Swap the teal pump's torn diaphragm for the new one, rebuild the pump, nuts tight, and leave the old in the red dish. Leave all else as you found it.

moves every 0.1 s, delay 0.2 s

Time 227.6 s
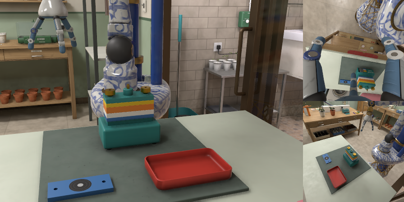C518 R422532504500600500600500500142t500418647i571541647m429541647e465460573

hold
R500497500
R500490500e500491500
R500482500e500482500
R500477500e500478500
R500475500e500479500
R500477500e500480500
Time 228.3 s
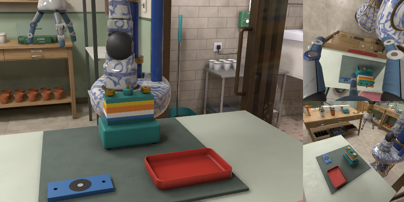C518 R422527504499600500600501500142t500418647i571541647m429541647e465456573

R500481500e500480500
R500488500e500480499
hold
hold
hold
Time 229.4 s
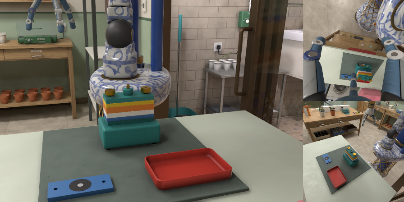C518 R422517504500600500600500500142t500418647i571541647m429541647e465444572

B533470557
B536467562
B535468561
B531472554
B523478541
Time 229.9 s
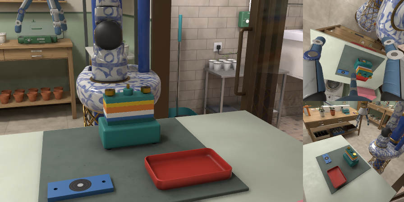C518 R422517485499600500599501515142t500418647i571541647m429541647e453444557

B514487525
hold
hold
hold
hold
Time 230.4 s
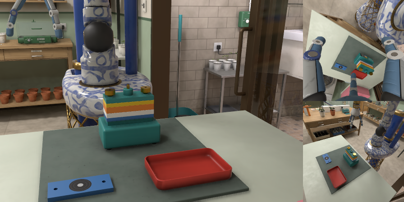C518 R426517465500600500595500530142t500418647i571541647m429541647e446444544

hold
hold
hold
hold
R500496500t500504500i496498500m504498500
R500493500t500510500i492495500m508495500
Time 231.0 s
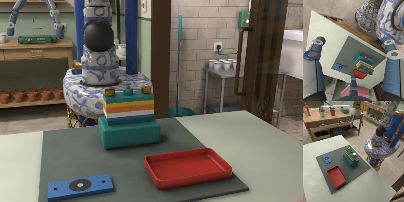C518 R426517466499600500595500530142t500418647i571541647m429541647e446444544

R500495500t500512500i490494500m510494500
R500498500t500510500i491495500m509495500
Rt500507500i491495500m509495500
Rt500506500i491495500m509495500
Rt500505500i491495500m509495500
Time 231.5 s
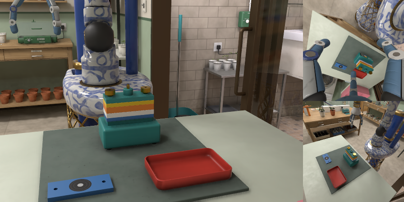C518 R426515466499600500595500530124t500430647i561535647m439535647e446444544

Rt500506500i491495500m509495500
R500500500500501500500t500507500i491495500m509495500
R501500499500502500500t500508500i490495500m510494500
R501500498500505500500t500508500i490494500m510494500
R502500497500508500500t500508500i490494500m510494500
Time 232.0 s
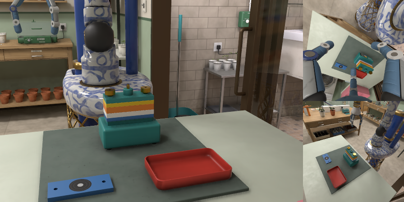C518 R426515466499600500596500530098t500439647i548528647m452528647e446444544

R503500497500511500500t500508500i490494500m510494500
R504501496500514501500t500508500i489494500m511494500
R505501495500516501500t500509500i489494500m511494500
R505501494500519500500t500512500i489493500m511494500
R506502493499522500500t500512500i495497500m505497500
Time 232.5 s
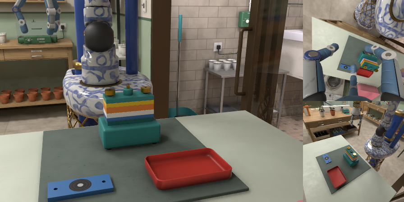C518 R427515465499600500599501513068t500452647i534520647m466519647e447444543

R507502493499524501500t500513499i495497499m505497499
R508502493500527501500t500510499i498499499m502499499
R509503491500529500500t500508497i487492495m513492495
R509503491499531500500t500501500i499499500m501499500
R510503491498533501500t500502500i499500500m500499500
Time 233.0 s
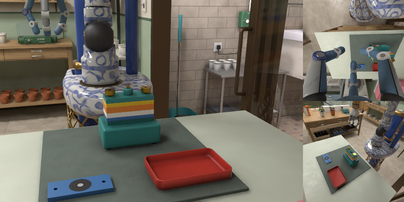C518 R431516461497600500595503469041t500469646i524514647m476514647e449444540

R511503491499535501500t500513496i488493494m512493494
R512504490499536500500t500500501i503502501m497502501
R512504489498537500500t500500501i500500501m500501500
R513504490498539500500i509505504m491506504
R514505490498540499500m495503502
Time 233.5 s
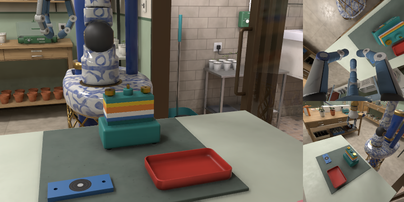C518 R437518456496600500558502419019t500479644i513508643m486507643e450444536

R514505490498541499500
R514505491498542500500
R515506491498542500500
R515506491498542499500
R515506491498542499500
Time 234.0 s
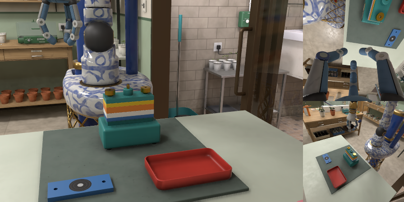C518 R445521450495600499485499401035t500474646i522512647m478513647e452444531

R516506491498542499500
R516507492498542499500
R516507492499541499500
R516506493499540499500
R515506494498539499500
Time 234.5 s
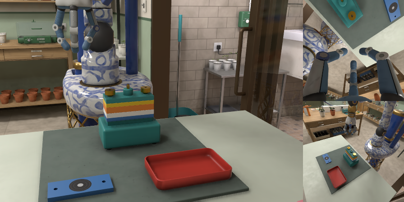C518 R454525446496600499419496442035t500474646i522513647m478513647e453444526

R515506494498538499500
R515506495499536498500
R514506494499534498500
R513506495499533499500
R512506496500531499500
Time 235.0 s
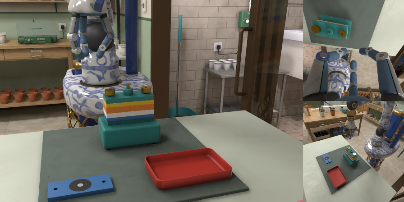C518 R462528442497600499401497512035t500474646i522513647m478513647e455445521

R512505497500529499500
R511504497500526499500
R510504498500524499500
R509504498500522499500
R508504498500519499500
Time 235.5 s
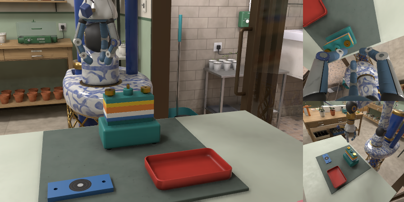C518 R469531440499600500423499563035t500474646i522513647m478513647e457446517

R507503498500516500500
R505502499500513500500
R504502500500510499500
R503501500500507499500
R502501499500504500500
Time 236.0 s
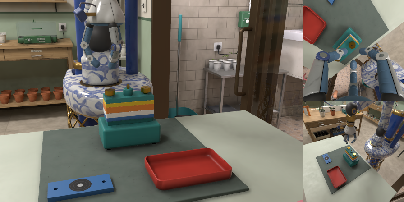C518 R473533439499600500449500586035t500474646i522513647m478513647e458446515

hold
hold
hold
R500504500500502500500
R500509500500505500500e497501497
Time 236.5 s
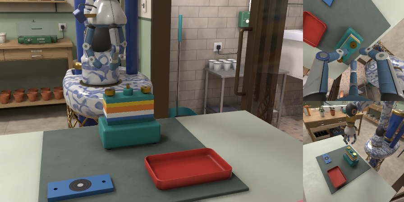C518 R474534439500600500455500589035t500474646i522513647m478513647e458446515

R500516500500509500500e499501495
R499520501500512500500e508502495
R500518500500510500500e513502497
R501512500499506500500e512502498
R500505500
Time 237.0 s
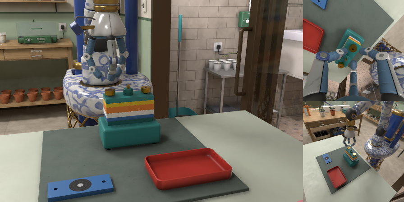C518 R474541439500600500469500595035t500474646i522513647m478513647e459447513

hold
hold
hold
hold
R499504500
R499509500
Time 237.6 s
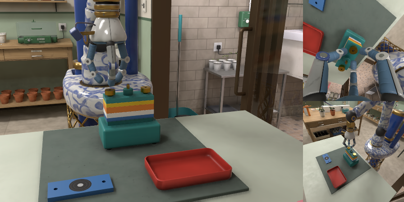C518 R474543439500600499472501596035t500474646i522513647m478513647e462447513

R499513499
R500515499t500502500i497499500m502499500
R500512500t500508500i496498500m504498500
R500507500t500510500i495497500
R500503500500500500500t500504500i496497500m504497500
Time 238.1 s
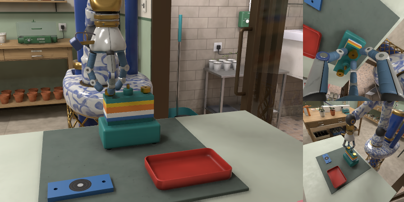C518 R474549439500600500472500596034t500475646i521512647m478513647e464448510

Rt500499500i496497500m504497500
Ri496498500m504497500
Rt500504499i497499499m502499499
Rt500509497i494497496m506497496
Rt500512495i489494494m511495494
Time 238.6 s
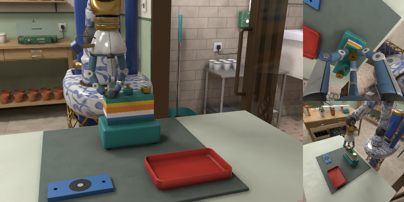C518 R474551439500600500472500596024t500478647i516509647m483509647e464448510

R500500501500496500500t500508497i493495496m508496496
R500499501500475500500
R500499501500453500500t500508497i492495496m509495496
R500499501500443500500t500510496i491494495m510495495
R500499501500440500500t500511495i490494494m511494494
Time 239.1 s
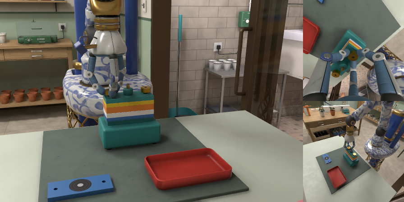C518 R474551439500600500448500586021t500481647i515508646m483509646e464448510

R499499501500440500500m511494495
R499499501500440500500m510494495
R499499501500440500500
R499499501500441500500
R499499501499441500500
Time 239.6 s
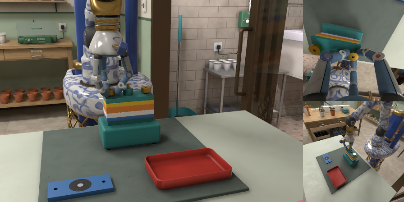C518 R474551439500600500400500491021t500481646i516508646m484509646e462448509

R499499501499440500500
R498499501500440500500
R498499501500440500500
R499499500500441500500
R499499500500444500500t500507497i491495496m507494497
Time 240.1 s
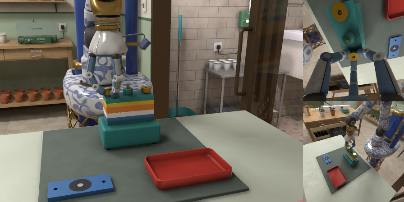C518 R474551439500600500465500406021t500482646i516509646m484510646e459448509

R499499500500463500500t500502499i497498499m502498499
R499499500499489500500t500499500i501500500m499500500
R499499500500521500500t500498500i501500500
R499499500500546500500t500498500i502501500m498501500
R500499500500557500500t500497500m498501500
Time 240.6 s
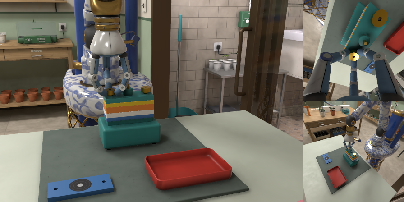C518 R474551439500600500523500403024t500480646i518509647m483511646e458448508

R500500500501559500500i500502499
R499500500501559500500
R500500500500559500500
R500499501500559500500
R500499500500559500500i501501500m499500500
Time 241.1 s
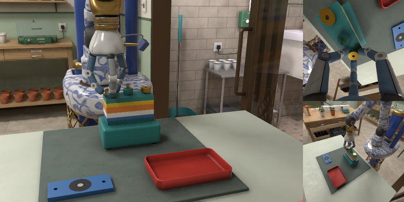C518 R474551439500600500425500433028t500477646i519511646m482512646e460448508

R500500499500558500500t500499500m498500500
R500500500500558500500
R500500500500559500500
R500500500501559500500t500502501i499500501m502499501
R500500500501559500500t500504500i497498500m503498500
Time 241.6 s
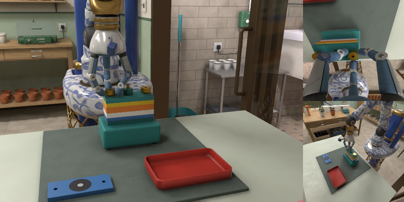C518 R474550439500600500407500538031t500477646i520512646m480512646e462448509

R500500500500555500500t500505500m504498500
R500500500500536500500t500506500i496498500m505497500
R499500500500511500500t500501500i496498500
R499500500500479501500m500499500
R499500501500453501500t500505498i498499499m504497498
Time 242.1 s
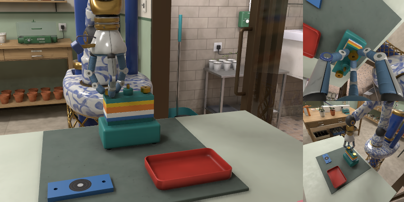C518 R474550439500600500470500595024t500480647i517510646m483510647e464448510

R499500500500443500500t500509496i494496496m510496495
R500500500500441500500t500513494i491493494m515494492
R500499500500441500500t500512495
R500499500500441500500
R499499500499441499500i491493495m513494494
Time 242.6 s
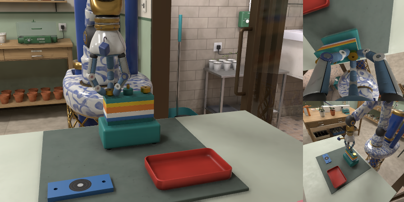C518 R474551439500600500406500535021t500481646i515510646m484509646e463448509

R499499500499441499500
R500499500500441500500
R500499501500441501500
R499499501500441500500
R499499501500441500500
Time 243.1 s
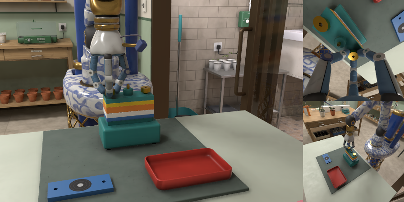C518 R474551439500600500428500431021t500482647i516510646m485509646e460448509

R500499500500441500500
R500499500500445500500t500507497i492494496m508494496
R499499501500464500500t500502499i497498499m503498499
R500499501500489500500t500499500i501500500m499500500
R500499501500521500500t500498500i501500500m499500500
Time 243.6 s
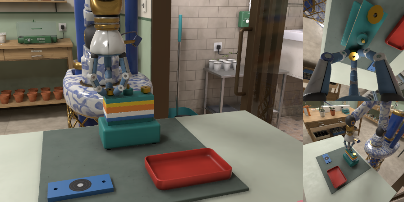C518 R474551439500600500518500402021t500482646i516510646m485510646e458448508

R500499500500546500500t500498500i502500500m499501499
R500500500500557500500t500497500i502501500m498501500
R499500500500559500500t500497500i502502500m498502500
R499500500500559500500i502502499m498501500
R500499500500559500500t500498500i501501500m498501500
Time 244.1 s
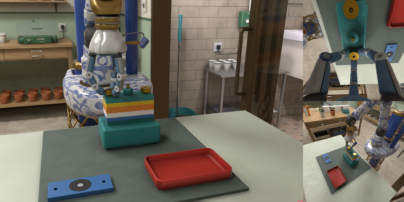C518 R474550439500600500462500407027t500479647i519511647m483512646e459448509

R501500500500559499500m498500500
R500500500500559499500
R499500500501559500500
R500500500501559500500
R501500500500559500500m499500500
